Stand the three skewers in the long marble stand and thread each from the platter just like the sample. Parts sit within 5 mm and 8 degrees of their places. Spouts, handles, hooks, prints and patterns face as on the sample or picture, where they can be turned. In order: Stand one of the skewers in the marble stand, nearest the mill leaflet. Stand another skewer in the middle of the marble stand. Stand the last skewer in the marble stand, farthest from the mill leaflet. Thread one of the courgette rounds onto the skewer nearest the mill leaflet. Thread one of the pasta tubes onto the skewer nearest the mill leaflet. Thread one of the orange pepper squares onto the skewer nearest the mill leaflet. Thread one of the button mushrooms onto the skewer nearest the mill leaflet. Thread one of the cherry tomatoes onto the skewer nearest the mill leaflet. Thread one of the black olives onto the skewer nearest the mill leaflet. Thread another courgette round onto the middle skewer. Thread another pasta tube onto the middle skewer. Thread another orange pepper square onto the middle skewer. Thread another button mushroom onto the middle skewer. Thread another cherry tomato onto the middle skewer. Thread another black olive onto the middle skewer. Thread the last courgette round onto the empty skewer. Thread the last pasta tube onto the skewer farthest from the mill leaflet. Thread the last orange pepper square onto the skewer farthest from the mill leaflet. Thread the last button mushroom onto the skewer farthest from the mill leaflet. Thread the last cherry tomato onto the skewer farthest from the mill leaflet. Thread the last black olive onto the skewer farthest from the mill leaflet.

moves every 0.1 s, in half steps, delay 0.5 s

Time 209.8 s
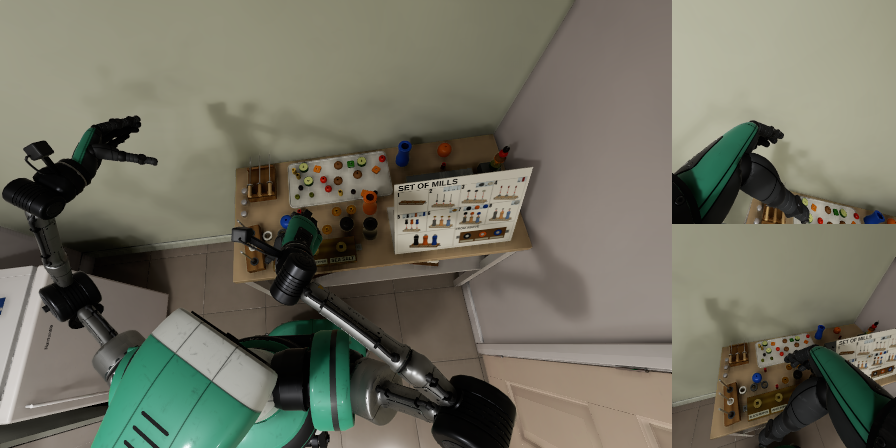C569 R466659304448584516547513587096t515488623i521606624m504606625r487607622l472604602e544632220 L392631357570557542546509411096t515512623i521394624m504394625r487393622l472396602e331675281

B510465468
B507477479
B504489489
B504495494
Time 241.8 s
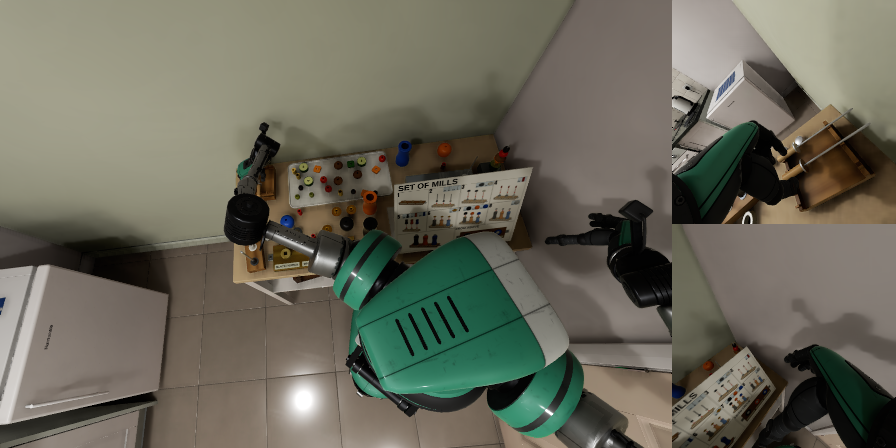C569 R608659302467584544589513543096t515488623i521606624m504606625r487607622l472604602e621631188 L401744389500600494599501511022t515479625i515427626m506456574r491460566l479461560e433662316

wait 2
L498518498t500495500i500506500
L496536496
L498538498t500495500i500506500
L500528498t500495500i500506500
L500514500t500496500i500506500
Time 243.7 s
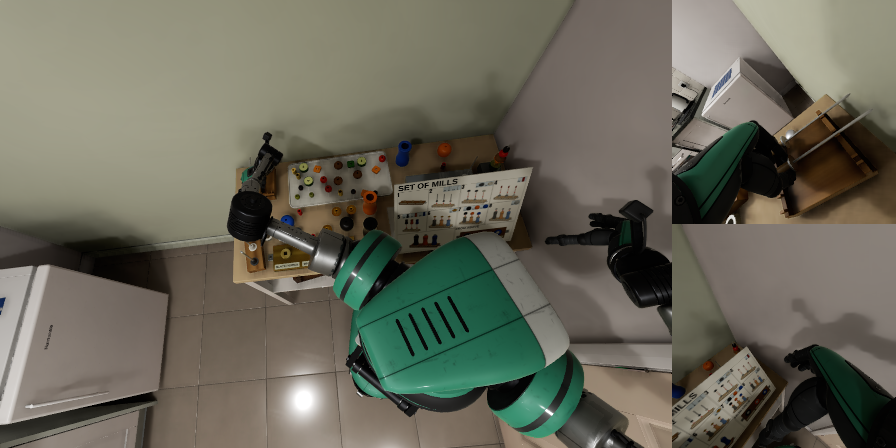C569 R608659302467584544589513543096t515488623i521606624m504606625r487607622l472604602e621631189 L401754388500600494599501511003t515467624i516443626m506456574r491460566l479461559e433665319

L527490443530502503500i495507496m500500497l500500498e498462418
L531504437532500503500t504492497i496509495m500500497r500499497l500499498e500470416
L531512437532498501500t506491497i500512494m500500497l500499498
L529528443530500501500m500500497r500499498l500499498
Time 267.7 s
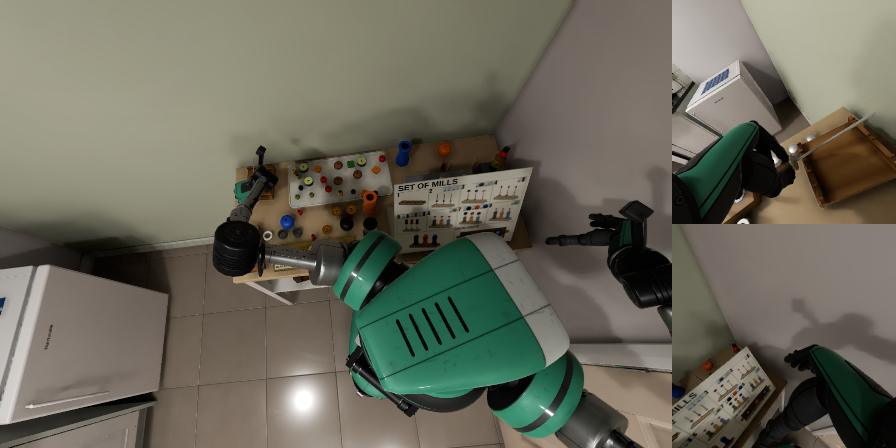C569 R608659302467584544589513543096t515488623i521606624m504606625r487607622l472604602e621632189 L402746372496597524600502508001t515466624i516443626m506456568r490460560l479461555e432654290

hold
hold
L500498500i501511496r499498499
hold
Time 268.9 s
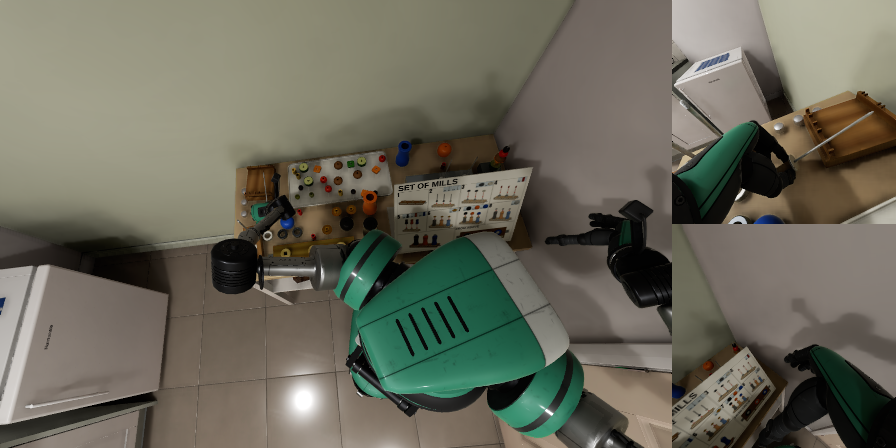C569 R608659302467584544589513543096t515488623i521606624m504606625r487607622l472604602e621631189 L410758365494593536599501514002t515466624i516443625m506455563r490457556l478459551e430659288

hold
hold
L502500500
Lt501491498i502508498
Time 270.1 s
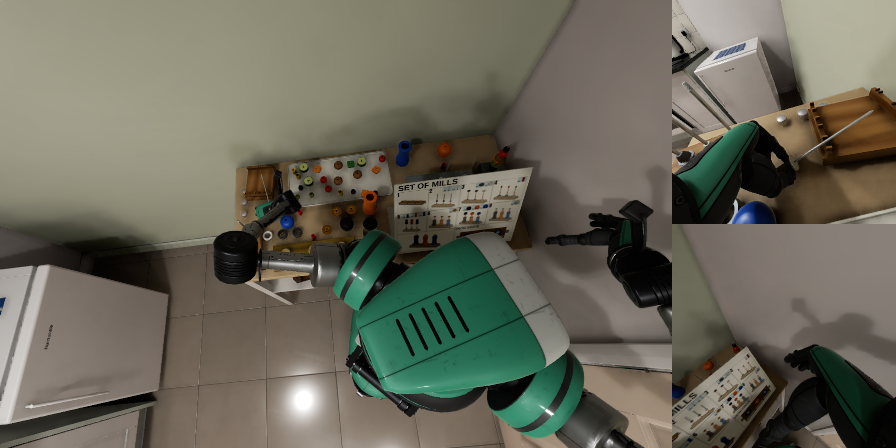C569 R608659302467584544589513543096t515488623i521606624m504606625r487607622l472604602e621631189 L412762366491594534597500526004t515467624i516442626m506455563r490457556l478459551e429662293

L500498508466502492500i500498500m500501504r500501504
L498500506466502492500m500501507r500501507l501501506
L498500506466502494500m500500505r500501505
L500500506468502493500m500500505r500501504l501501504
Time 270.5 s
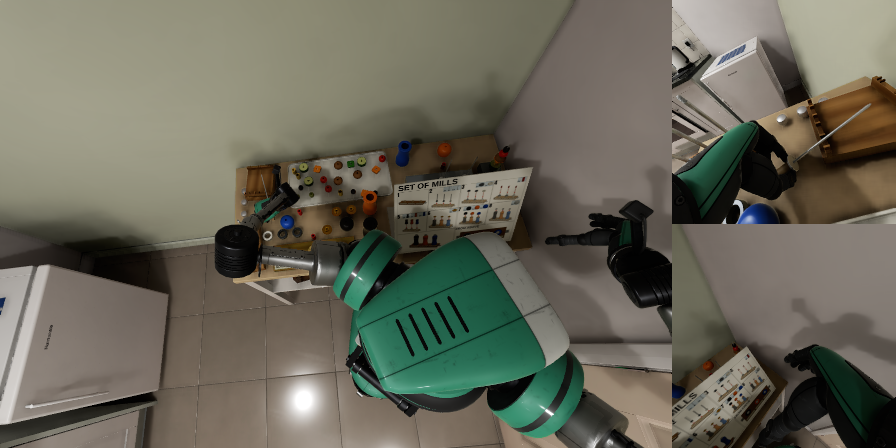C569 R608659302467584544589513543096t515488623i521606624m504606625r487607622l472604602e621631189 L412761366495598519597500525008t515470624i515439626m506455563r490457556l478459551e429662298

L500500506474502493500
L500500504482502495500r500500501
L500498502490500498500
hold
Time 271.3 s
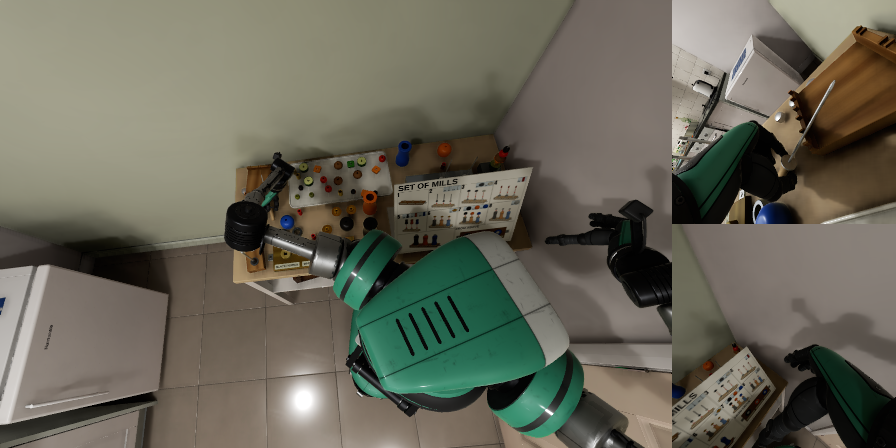C569 R608659302467584544589513543096t515488623i521606624m504606625r487607622l472604602e621632189 L412761367506596473597500522012t515473624i515434626m507457574r490460566l479461559e431668314

L500500498500492500500
Lt500495500i501507500
Lt500496500i501507500
Lt500496500i501506500
L500498500502500500500t500498500i500504499
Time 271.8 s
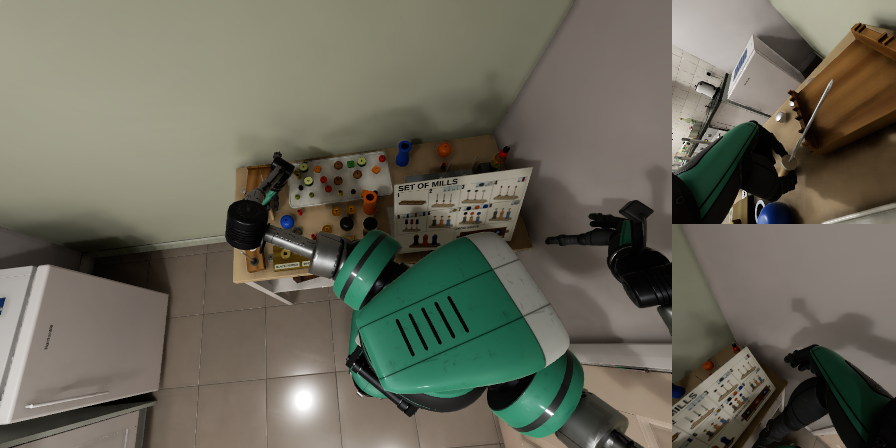C569 R608659302467584544589513543096t515488623i521606624m504606625r487607622l472604602e621631189 L412761367506596473597501523012t515472624i515434626m507457574r490460566l479461559e431668315

L500488498506500502500t501494498i501507497m500500499r500500499l500500499
L502476498510500504500t501489496i502511495m500500497r500500497l501500497
L502468498512500503500t501488496i502511496
L500470498512500503500t500492498i501507498m500500497r500500497l501499497
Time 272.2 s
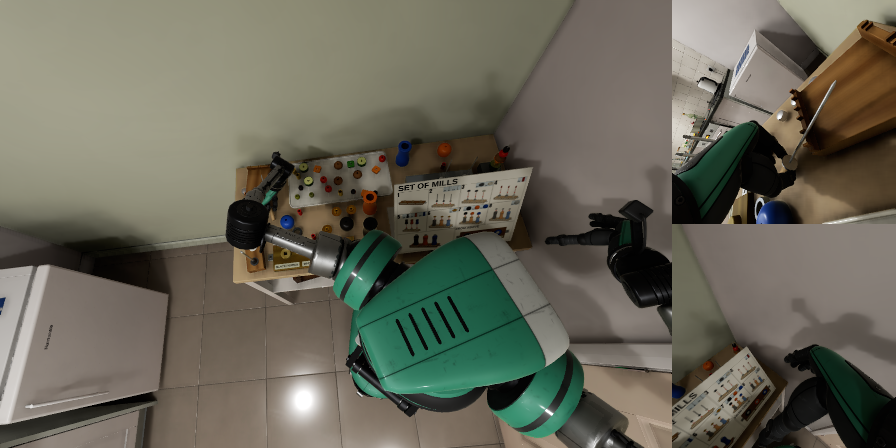C569 R608659302467584544589513543096t515488623i521606624m504606625r487607622l472604602e621631189 L412761367507596473596501526003t515467625i516441627m507457574r490460566l479461559e431668315

L500482498508500502500t500496499i500504499m500500497r500500497l501500498
Lm500500497l500500498
Lm500500497r500499498l500499498
Ll500499499
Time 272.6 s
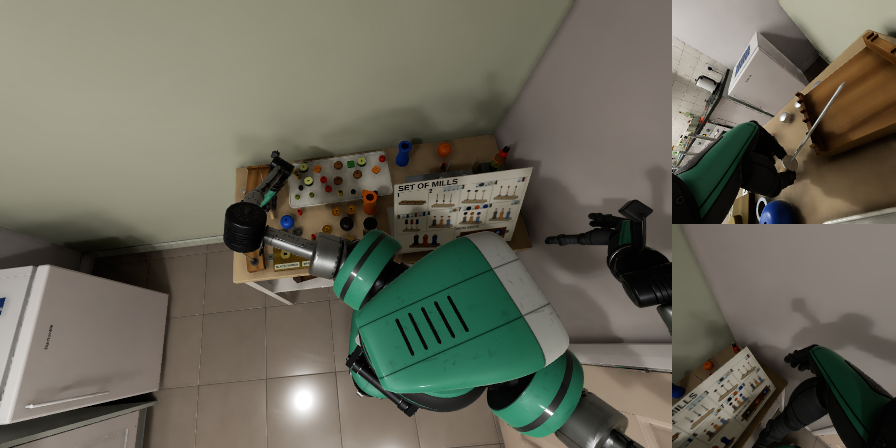C569 R608659302467584544589513543096t515488623i521606624m504606625r487607622l472604602e621631189 L412757367505598479596501526002t515466624i516443625m507456572r490460564l479461557e430665311

hold
L500498500
hold
hold
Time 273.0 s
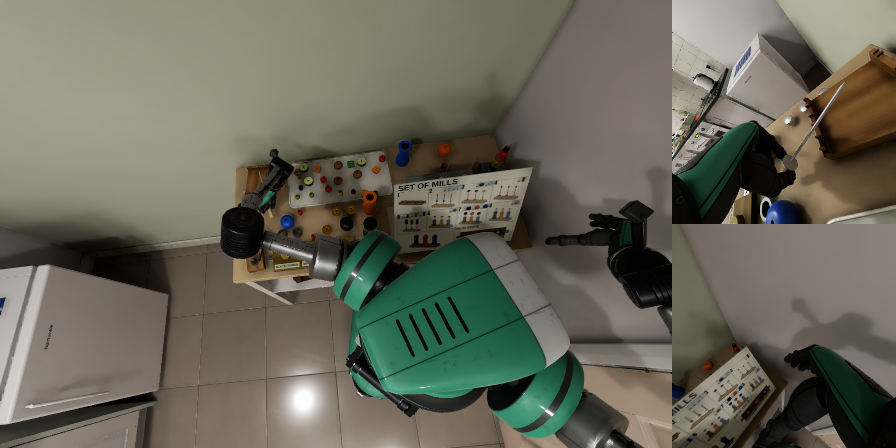C569 R608659302467584544589513543096t515488623i521606624m504606625r487607622l472604602e621631189 L412755366504598483596501526003t515467624i516442626m507456568r490460561l479460554e430664308

hold
L502486506502502500500e498504492
L503470514504504498500
L507444524506508498500
L510422534510512496500
L514408541512514495500
L516402543512516495500r500499499
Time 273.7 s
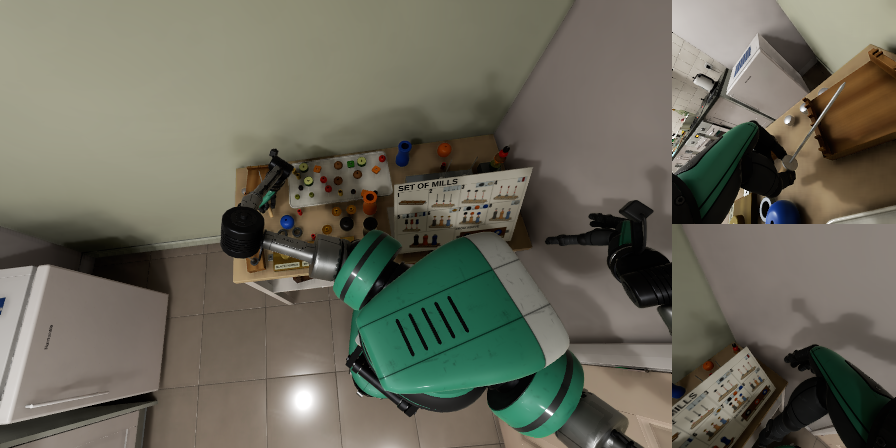C569 R608659302467584544589513543096t515488623i521606624m504606625r487607622l472604602e621632189 L412755367504598483597501526003t515467624i516442626m507456567r490459560l479460554e430664308

L522402545512518495500t501495498i501505498
L528404545512520495500t501493498i501506498m500500499
L536406542512522495500t501492498i501507498m500499498r500499498l500499499
L540408540514524495500t500491497i501508497m500500497l500499498
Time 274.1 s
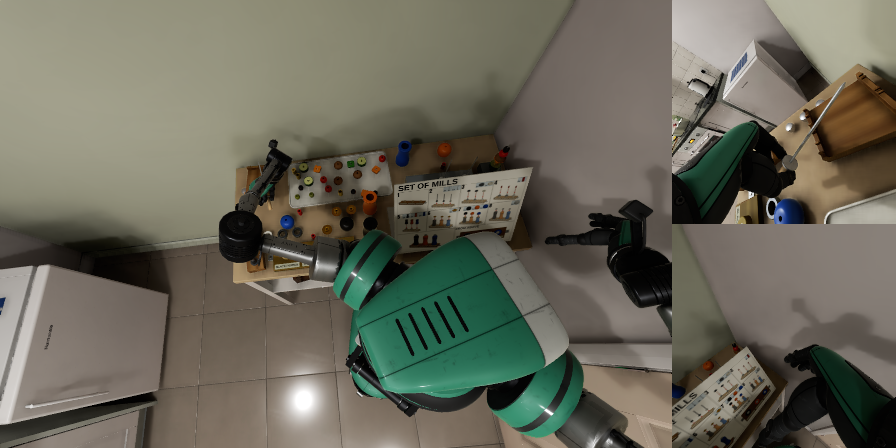C569 R608659302467584544589513543096t515488623i521606624m504606625r487607622l472604602e621632189 L414741373506599488598497519003t515467624i516442626m507456567r490459560l479460554e430662304

L548410538514526495500t501490497i502510496m500500497r500499497e498504500
L554412538514528495500t501489497i502511496m500500498l500499498
L562418535514530495500
L567424531514532495500m500499499
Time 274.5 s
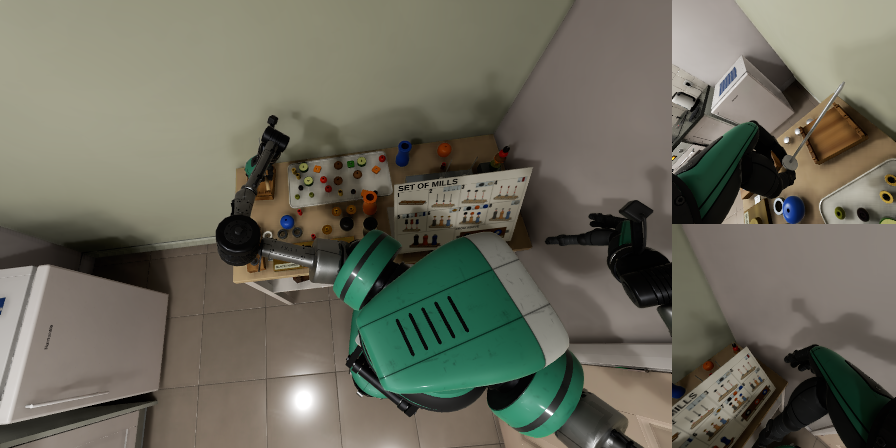C569 R608659302467584544589513543096t515488623i521606624m504606625r487607622l472604602e621632189 L418723381507600495599493507002t515467624i516443625m507456567r490458559l479460554e430660302

L575428529514534497500
L579434526512536497500
L581442522512536497500
L581450520510536498500
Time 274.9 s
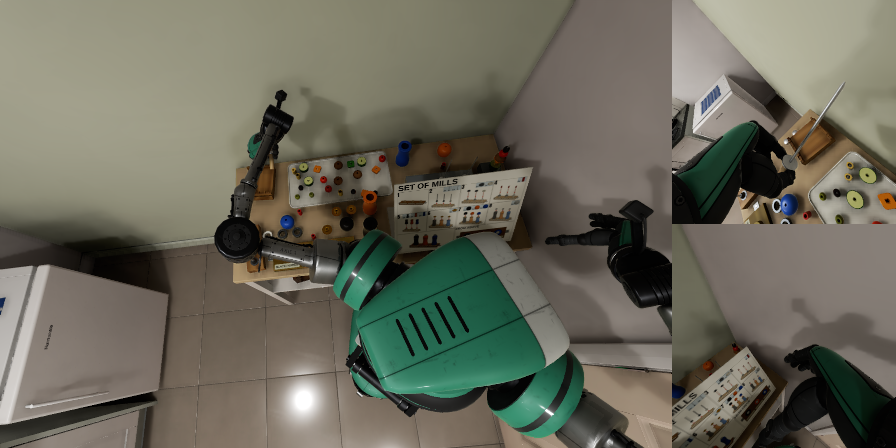C569 R608658302467584544589513543096t515488623i521606624m504606625r487607622l472604602e621631189 L430702391511599504598490485002t515466624i516443625m507456564r490457557l478458551e430660303

L585456516510536498500
L587462514510536498500
L589468512508538498500
L588474508506538498500t501492497i501509497
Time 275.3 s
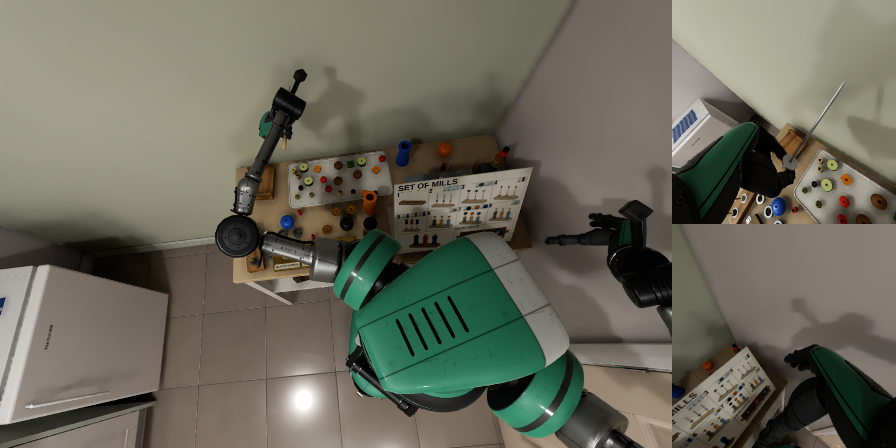C569 R608659302467584544589513543096t515488623i521606624m504606625r487607622l472604602e621631189 L444688397514599509592491463002t515466624i516443625m507455563r490457556l478458551e430660306

L590480506506536498500t501490497i501510497
L592484506506536496500
L592490504506538496500
L592494502504538498500i502511496
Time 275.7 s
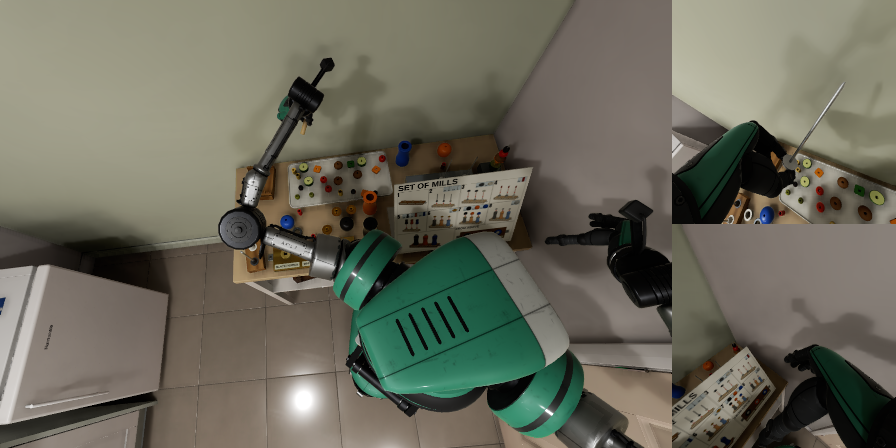C569 R608659302467584544589513543096t515488623i521606624m504606625r487607622l472604602e621631189 L462679401517598512579493439002t515466624i516443625m507455563r490457556l478458551e431662312

L594498500504536498500t501492498i501509497
L594504498502536496500t501490497i502510496e529530557
L594510496500538496500t501489497e526520545
L592514496500538494500e519486521
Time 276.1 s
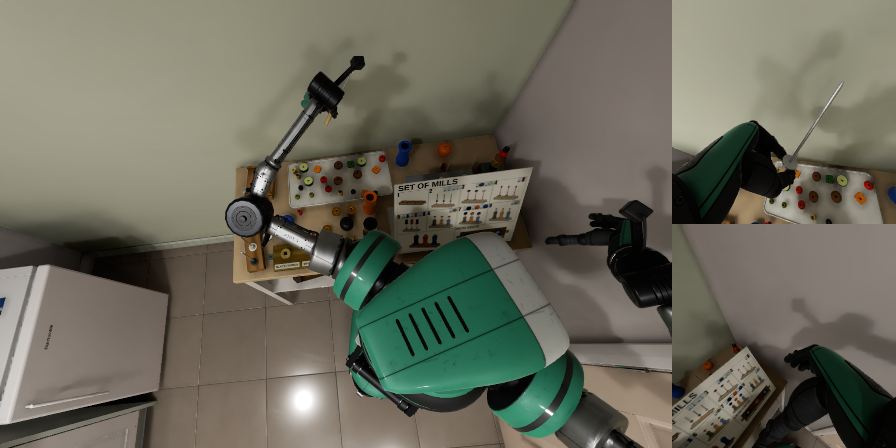C569 R608659302467584544590513543096t515488623i521606624m504606625r487607622l472604602e621631189 L482674402522597510559495420002t515466624i516443625m507455563r490457556l478458551e434665322

L592520494500536494500
L592522492500536494500
L592530490498536492500
L590536490498536490500
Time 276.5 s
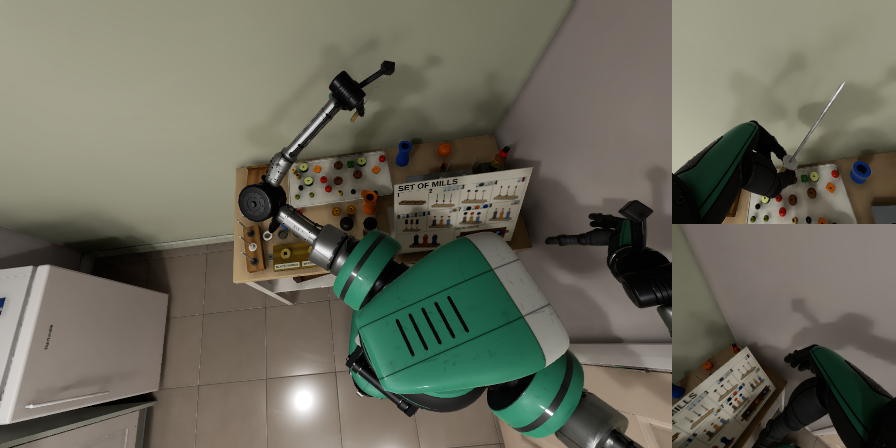C569 R608659302467584544590513543096t515488623i521606624m504606625r487607622l472604602e621631189 L502674402526596506535497406002t515466624i516443625m507455563r490457556l478458551e439672333

L588544490495536488500
L584552488495536486500
L577560484493534484500
L571568483491532482500
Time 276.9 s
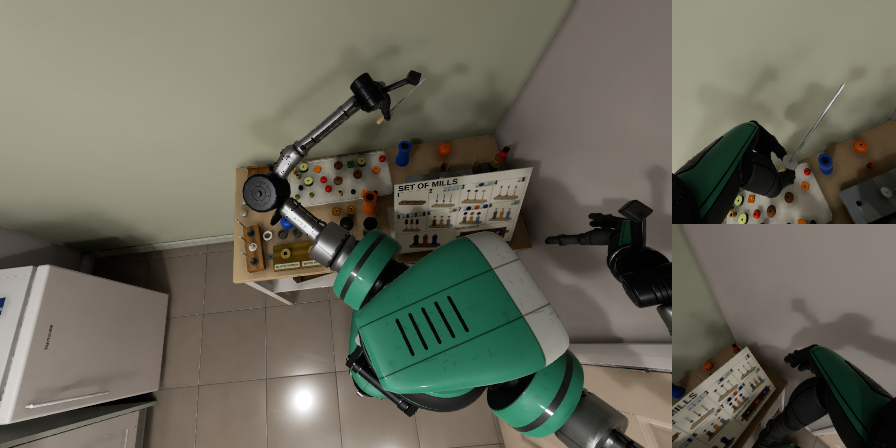C569 R608658302467584544590513543096t515488623i521606624m504606625r487607622l472604602e621631189 L524679400529596497505495400002t515466624i516443625m507455563r490457556l478458551e443663336

L561580483491530480500
L549590484491528476500
L533598484491524472500
L519604483489520470500
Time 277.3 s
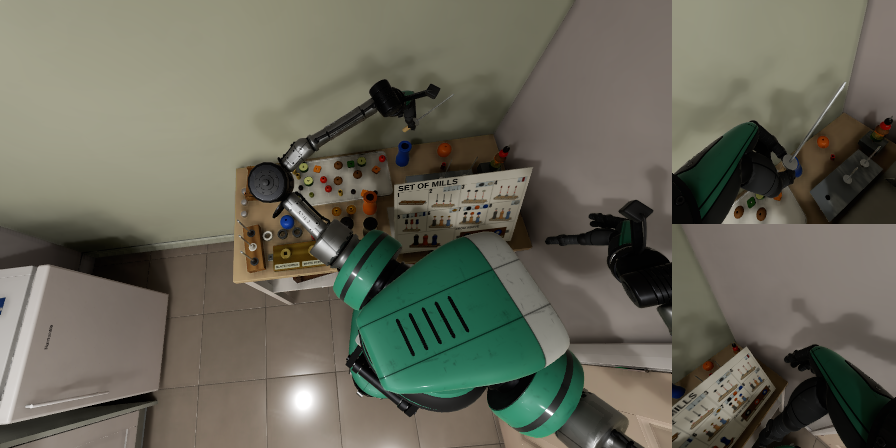C569 R608659302467584544590513543096t515488623i521606624m504606625r487607622l472604602e621631189 L541688398533593487481493402002t515466624i516443625m507455563r490457556l478458551e447660339

L499608482488514466500
L481610485488508464500
L467604485490502464500t502491497i501509497
L463594490491498468500t502490497i501510497
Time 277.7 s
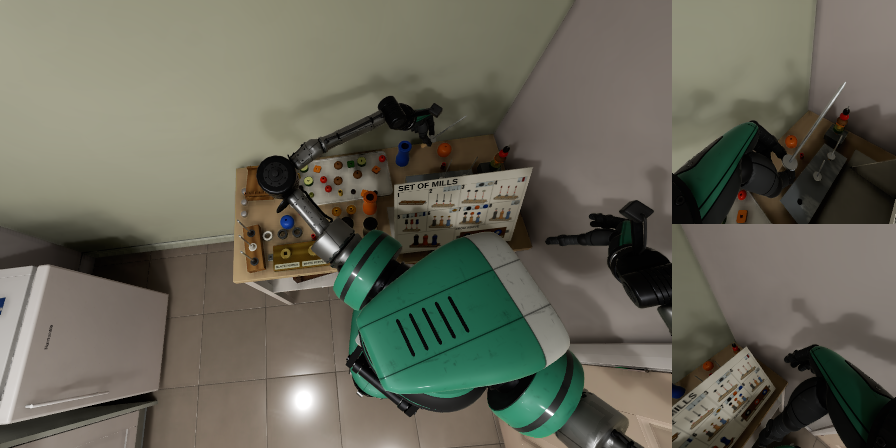C569 R608659302467584544590513543096t515488623i521606624m504606625r487607622l472604602e621632189 L554704394541587472458491410002t515466624i516443625m507455563r490457556l478458551e449664344

L470570491493498476500t501491497i501509497
L480544493497498486500t501493498i501508498
L490520496498498494500t501494498i501507498
Lt501496499i501504499m500501501r499500501l500501501
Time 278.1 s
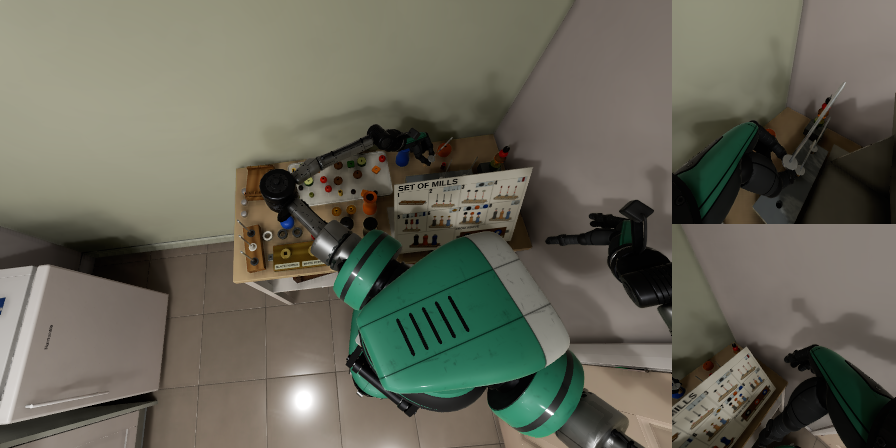C569 R608659302467584544589513543096t515488623i521606624m504606625r487607622l472604602e621632189 L556726390555573460447495416002t515466624i516443625m507455563r490457556l478458551e444684342

L500500500500500500500m500501502l501501502
Lt500496499m500501503r500501502
Lr500501502
hold
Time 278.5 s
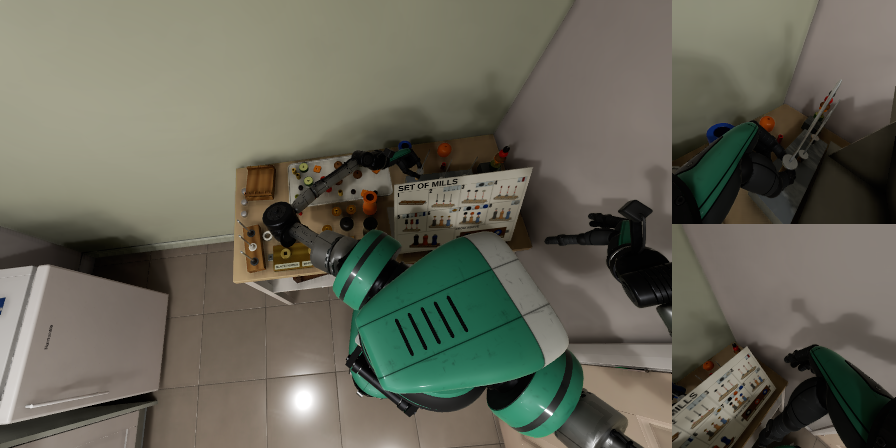C569 R608658302467584544589513543096t515488623i521606624m504606625r487607622l472604602e621632189 L549742388568560458447501415002t516466624i516442626m507455563r490457556l478458551e441710330

hold
L506510496
L512520491502502500500e502500504
L514524491e504504504
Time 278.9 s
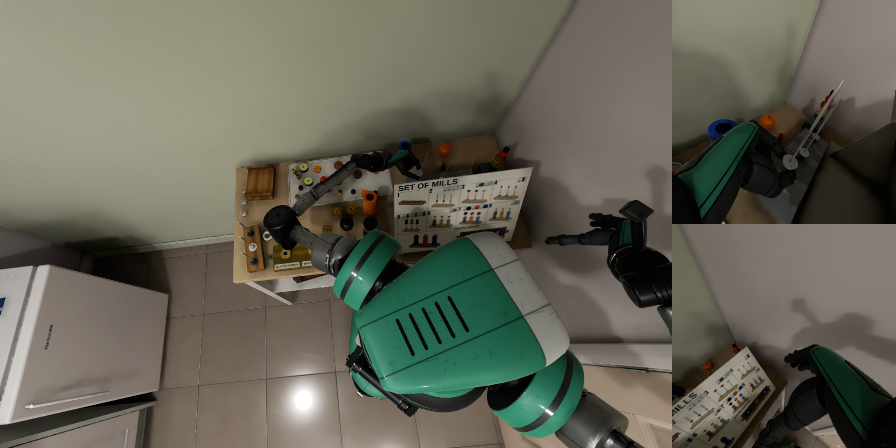C569 R608659302467584544589513543096t515488623i521606624m504606625r487607622l472604602e621632189 L549742388569559458447500415002t516467624i516442626m507456565r490458558l479459553e441710330

L512522493e504504504
L506520496e504508500
L502516498e504508500
L500518498e504510498
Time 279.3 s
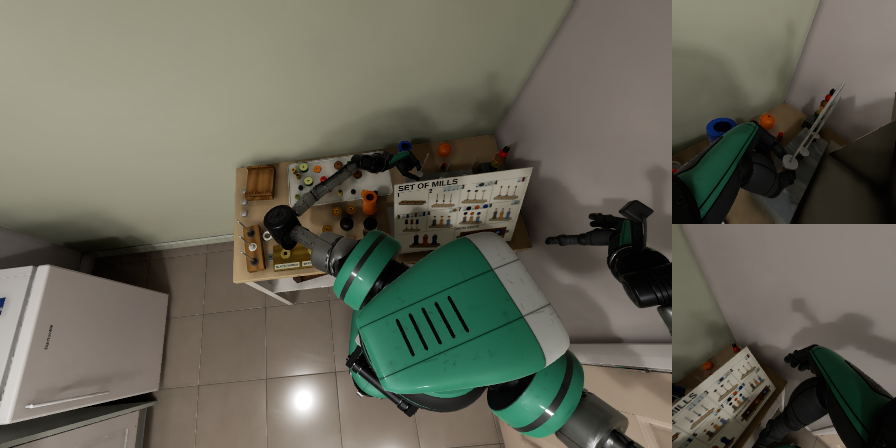C569 R608659302467584544589513543096t515488623i521606624m504606625r487607622l472604602e621632189 L550743387568560458447500415002t516467624i516442626m507456566r490458559l479459553e441710330

L500518500e504510498
Le502506498
L500502500
hold
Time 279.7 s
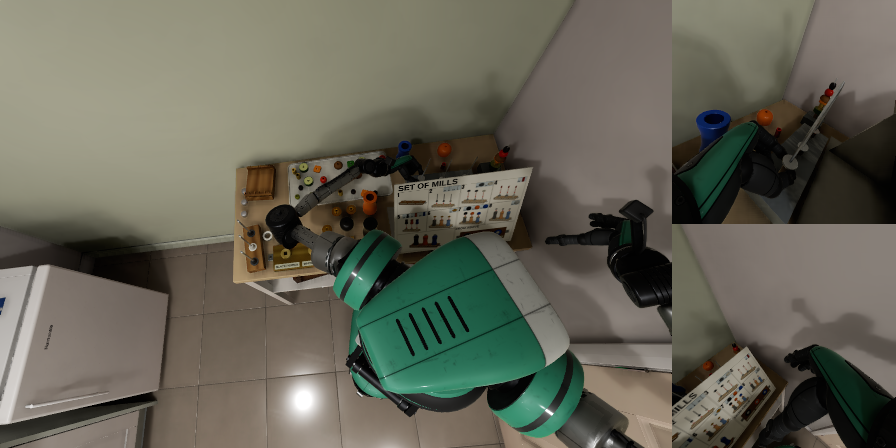C569 R608659302467584544589513543096t515488623i521606624m504606625r487607622l472604602e621631189 L552749386568560458447501416002t516467624i516442626m507456566r490458559l479459553e442712331

hold
L500504500i500504499m500500501l500500501
L498510500t500496499r500500501
L498516502m499500502l500501501
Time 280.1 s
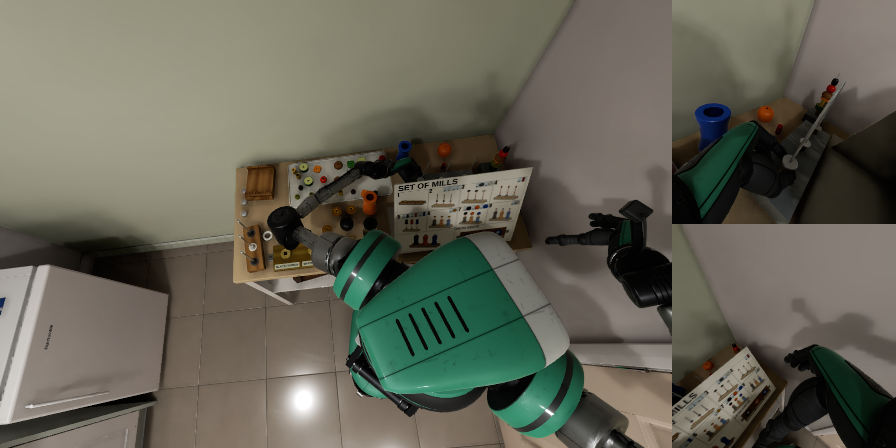C569 R608659302467584544589513543096t515488623i521606624m504606625r487607622l472604602e621631188 L552751386568560458447501415002t516467624i516442626m507456566r490458559l479459553e443713331

L498520500
L498520500
L498516500
hold
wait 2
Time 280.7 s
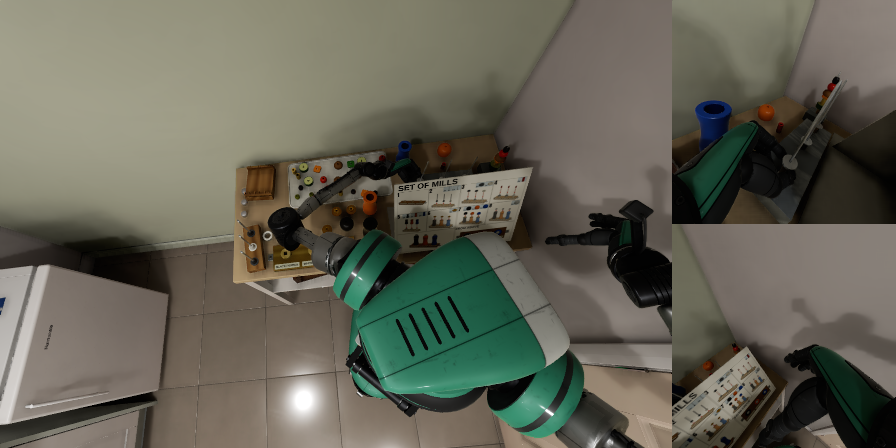C569 R608659302467584544589513543096t515488623i521606624m504606625r487607622l472604602e621631189 L552753386568560458447501415003t515467624i516442626m507456567r490458560l478459554e443715330

Lt500498499i500502499
L500500500t500501500i500501500
Li500499500
L500498500t500502500i500498500
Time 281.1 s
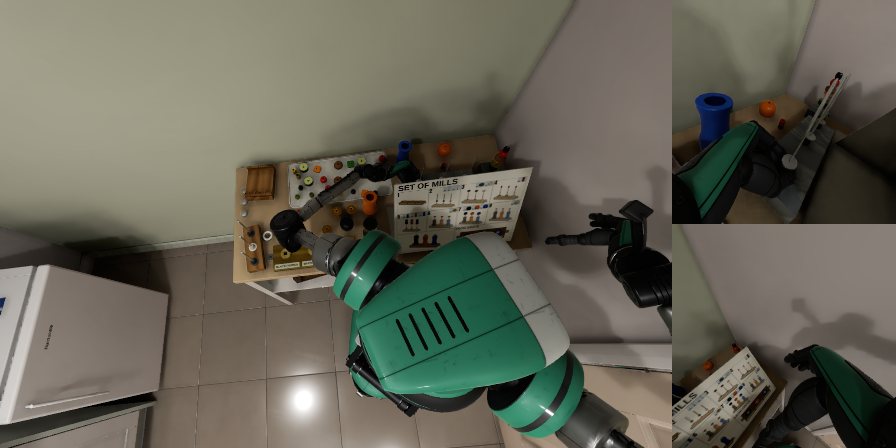C569 R608659302467584544589513543096t515488623i521606624m504606625r487607622l472604602e621631188 L551756386568560458447501415002t516466624i516442626m506456568r490458560l478460554e444717329

Lt500502500i500498500
L498498500t500503500i499497500
L488492505500498500500t500508500i499490499m500500502r500500502l500500502
L474484511500494500500t500514500i500486499m500501503r500502503
L459462514500492500500t500517501i500482500m500501504r500501505
L444444511500494502500t500514500i500486500m500501503r500501503l501500502
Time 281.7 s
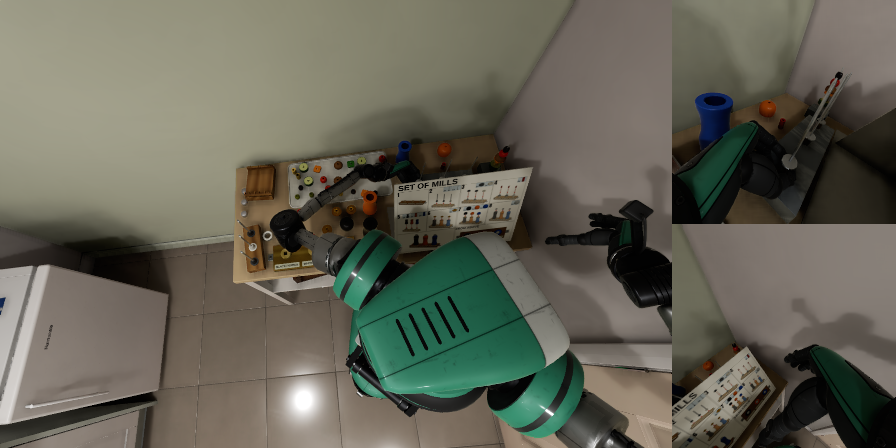C569 R608659302467584544589513543096t515488623i521606624m504606625r487607622l472604602e621631189 L551756386568560458447501415005t515468624i516440626m506456568r490458560l478460554e444717329

L426446511498500510500t500507500m500500503r500500502
L410460512495504520500r500500502l500500502
L399478517495504526500l500500502
L393494519497504528500
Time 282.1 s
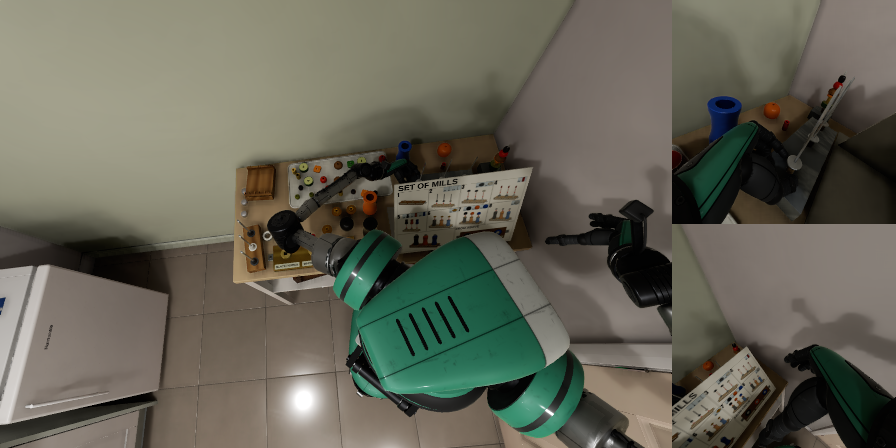C569 R608659302467584544589513543096t515488623i521606624m504606625r487607622l472604602e621631189 L548754388569560460449501414021t515479624i515429625m506457570r490459562l478460556e443715328

L389502517499502528500e487490479
L387506515501498524500l501501501e487494473
L386508511505494522500e486500465
L386510509507490518500
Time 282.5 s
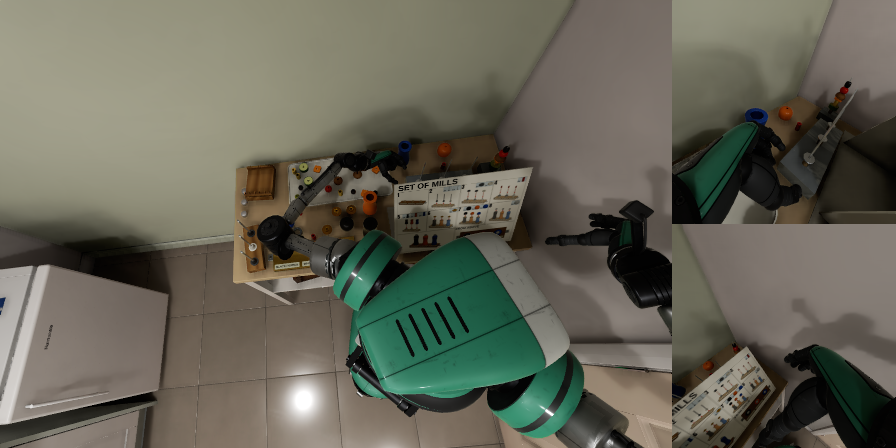C569 R608659302467584544589513543096t515488623i521606624m504606625r487607622l472604602e621631188 L531744390563566459450495414036t515489624i515418625m506457574r490460566l478460558e437711323

L386510507509486516500
L386512507511484514500
L384516505511482512500
L384516505512480509500e498514452
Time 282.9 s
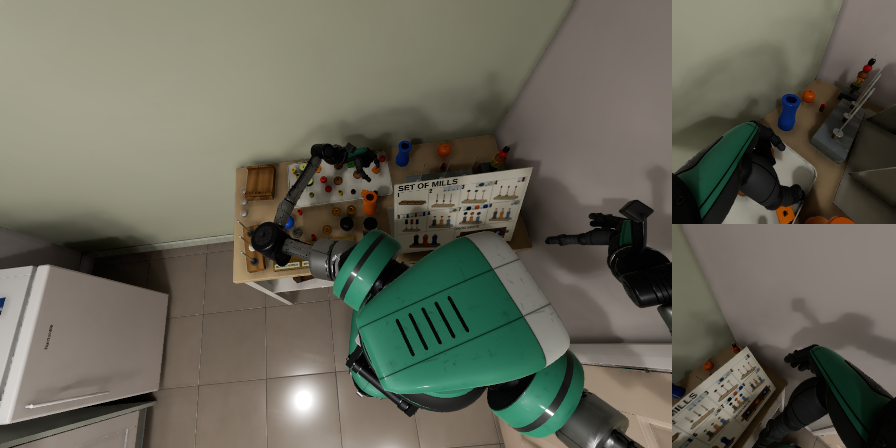C569 R608659302467584544589513543096t515488623i521606624m504606625r487607622l472604602e621631188 L507745393551576460452486413036t515489624i515418625m506457574r490460566l479461560e434709317

L386516505512476507500e498510452
L388518503512474507500e500510456
L394520503512474505500e504514460
L404522504510476506500e505512472
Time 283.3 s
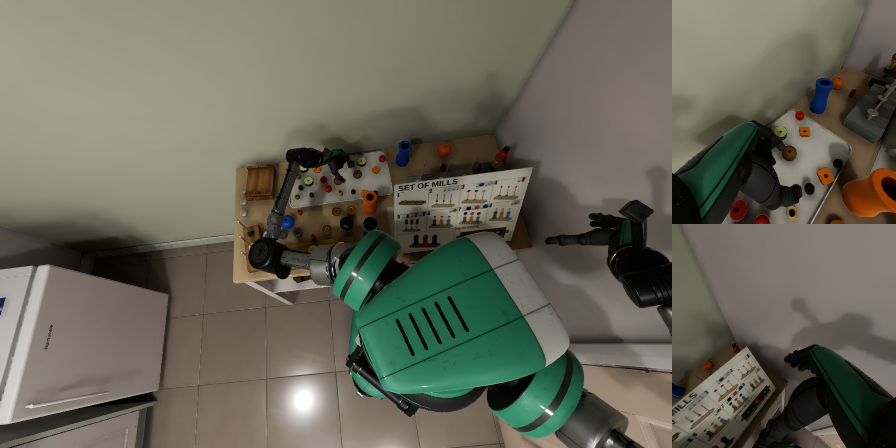C569 R608659302467584544589513543096t515488623i521606624m504606625r487607622l472604602e621632189 L483747395546584471463488408036t515489624i515418625m506457574r490460566l479461560e432712307

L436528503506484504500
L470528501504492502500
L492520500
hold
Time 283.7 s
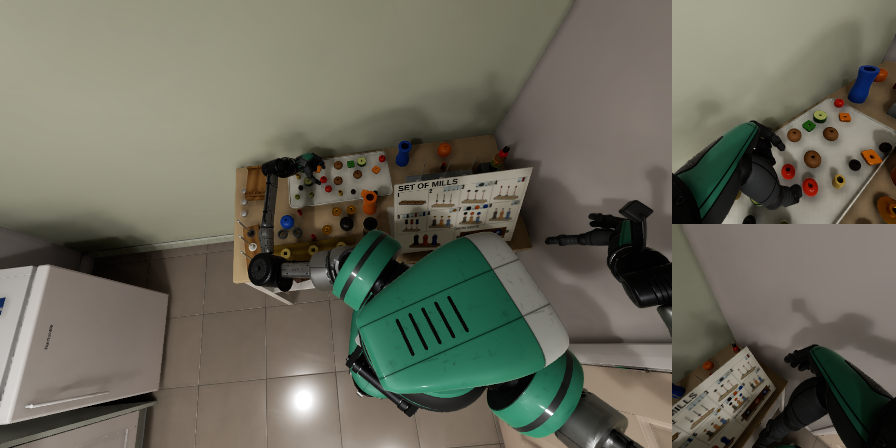C569 R608659302467584544589513543096t515488623i521606624m504606625r487607622l472604602e621632189 L459751397546588487481495402036t515489624i515418625m506457574r490460566l479461560e432715297

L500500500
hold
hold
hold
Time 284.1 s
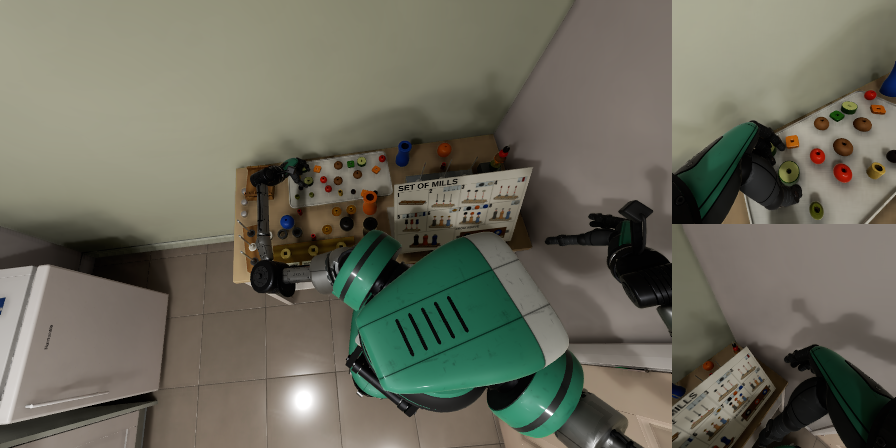C569 R608659302467584544589513543096t515488623i521606624m504606625r487607622l472604602e621632189 L447757398545589495491499400036t515489624i515418625m506457574r490460566l479461560e433718293

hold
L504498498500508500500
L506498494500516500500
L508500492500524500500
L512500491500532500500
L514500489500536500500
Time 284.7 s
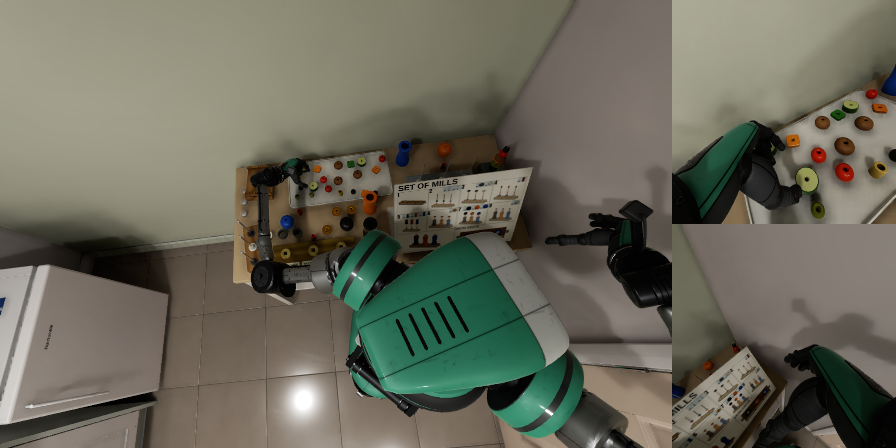C569 R608659302467584544589513543096t515488623i521606624m504606625r487607622l472604602e621632189 L447757398545589495491499400036t515489624i515418625m506457574r490460566l479461560e433718293

L514498489500536500500
L514498489500534500500
L514498491500534500500
L510498492500528500500
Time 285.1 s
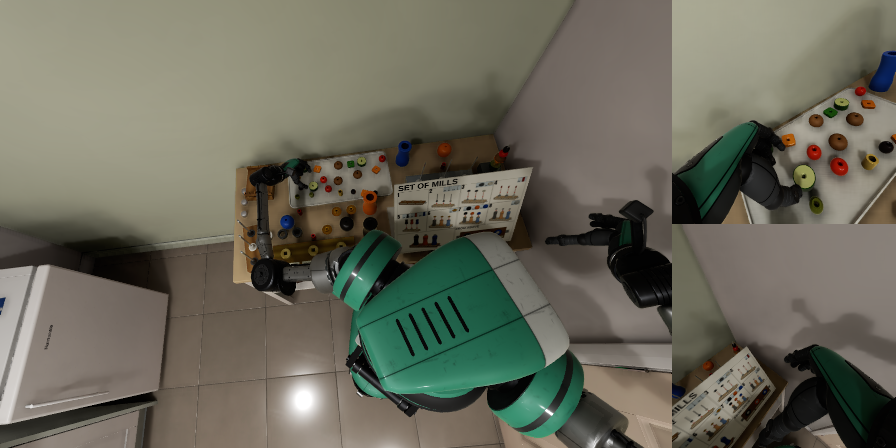C569 R608659302467584544589513543096t515488623i521606624m504606625r487607622l472604602e621632189 L448757396544589489478499403036t515489624i515418625m506457574r490460566l479461560e433718296

L506498494500520500500e497488518
L504498496500512500500
L502500498
hold
